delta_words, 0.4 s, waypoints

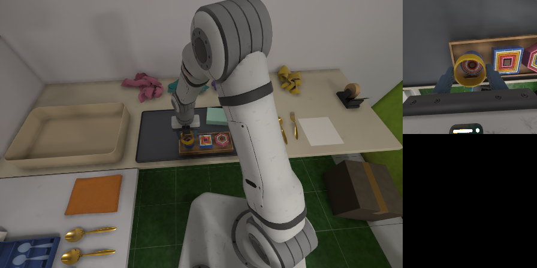R -64 675 442, 0 100 0, 100 0 9, 60. Camera 1559, 0 83 56, 100 0 0

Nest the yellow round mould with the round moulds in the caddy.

R right 5 down 4 near 2 tipaway 0 close 10
